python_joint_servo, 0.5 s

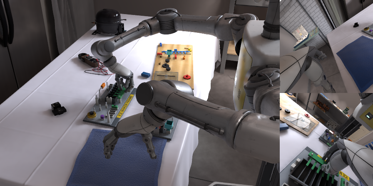R joints 70 49 -73 81 112 -103 -127, 605 -275 57, 3 -1 -100, -99 12 -4, 12, tips 16 34 135, 26 63 136, 7 62 135, -11 46 60. L joints 64 110 -58 131 -99 55 -131, 453 359 256, 0 0 -100, -100 0 0, 104, tips 9 10 133, 25 -112 135, 6 -113 135, -11 -113 131. Torso joints 659. Base. Camera 327 1006 875, 13 -83 -54, -99 -15 -1
right.servo_j([1.225, 0.858, -1.274, 1.408, 1.954, -1.791, -2.220])
right.gripper.move(0.012)
right.move_thumb(0.016, 0.034, 0.135)
right.move_index(0.026, 0.063, 0.136)
right.move_middle(0.007, 0.062, 0.135)
right.move_ring(-0.011, 0.046, 0.060)
left.servo_j([1.122, 1.920, -1.020, 2.291, -1.728, 0.965, -2.293])
left.gripper.move(0.104)
left.move_thumb(0.009, 0.010, 0.133)
left.move_index(0.025, -0.112, 0.135)
left.move_middle(0.006, -0.113, 0.135)
left.move_ring(-0.011, -0.113, 0.131)
torso.move(0.659)
base.move(0.000, 0.000, 0.000)

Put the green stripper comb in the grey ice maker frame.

right.gripper.move(0.023)
right.move_thumb(0.014, 0.027, 0.135)
right.move_index(0.025, 0.068, 0.136)
right.move_middle(0.007, 0.067, 0.135)
